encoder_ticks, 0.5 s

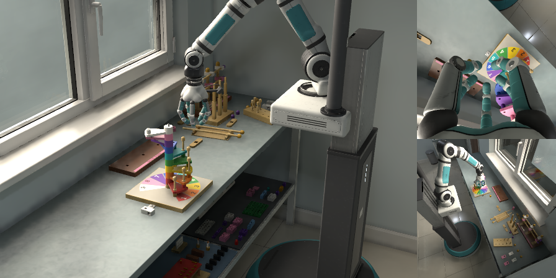R joints -28 23 117 1 41 -44, 469 222 967, -1 1 -100, 31 95 0, 39, tips 0 -28 146, 27 -9 147, 16 22 146, -16 22 146, -26 -8 147. Torso joints 725. Base. Camera -553 2126 1865, 41 -81 -41, -89 -45 0
1729,2307,3376,2057,2510,1542,39,0,-28,146,27,-9,147,16,22,146,-16,22,146,-26,-8,147,725,0,0,2048

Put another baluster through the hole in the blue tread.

1893,2262,3468,2050,2463,1447,40,0,-28,146,26,-8,147,16,22,146,-16,22,146,-26,-8,147,725,0,0,2048
